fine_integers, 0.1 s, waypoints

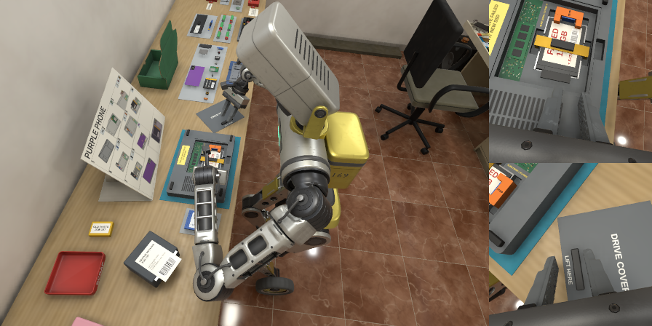R 281 -356 45, 38 37 -85, 68 -73 -1, 34. L 307 -37 68, -5 -59 -81, -100 10 0, 22. Base. Camera 236 531 951, -4 -58 -82, -100 -2 6
28056,-35567,4503,-26378,-10379,-7535,3378,30727,-3685,6792,17593,-19408,5769,2157,0,0,0

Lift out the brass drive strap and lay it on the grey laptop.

28682,-33570,7004,-25784,-11210,-7415,3378,31365,-7518,7818,17637,-19262,5759,3484,-16,-17,0
